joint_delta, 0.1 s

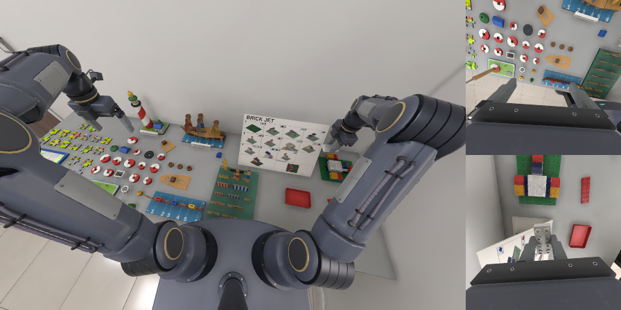R joints 5 35 -27 77 -2 61 64, 507 -427 234, 1 0 -100, -100 -2 -1, 31. L joints 10 12 -16 77 -15 83 -24, 415 454 397, 0 0 -100, 0 -100 0, 110. Torso joints 563. Base. Camera 44 4 805, 56 3 -83, 6 -100 0

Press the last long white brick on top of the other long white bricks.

R554530500436521522478469 B500500500
